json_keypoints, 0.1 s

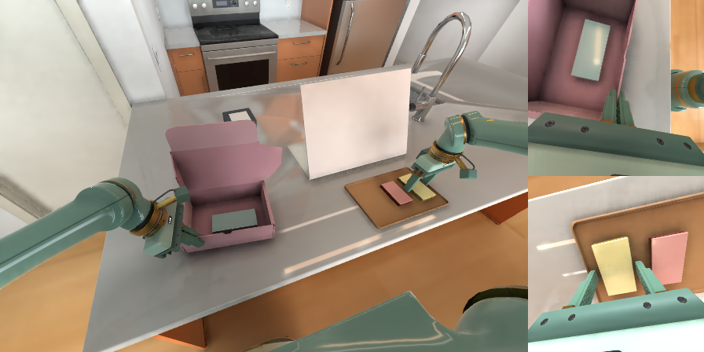R 376 -634 22, 0 0 -100, -5 100 0, 67. L 385 55 55, -7 -49 -87, -99 14 0, 3. Base. Camera 125 -26 521, 65 -22 -73, -32 -95 0
{"right": {"points": [375.6, -633.7, 142.5, 377.6, -677.4, 22.5, 373.4, -590.4, 22.4]}, "left": {"points": [393.7, 114.5, 159.2, 373.9, 56.9, 55.2, 396.3, 53.7, 55.2]}, "base": [0.0, 0.0, 0.000]}

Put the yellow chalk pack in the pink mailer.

{"right": {"points": [375.1, -633.5, 142.9, 376.2, -657.1, 22.9, 374.0, -610.1, 22.8]}, "left": {"points": [393.6, 114.7, 159.3, 375.1, 56.8, 55.3, 394.9, 54.0, 55.3]}}
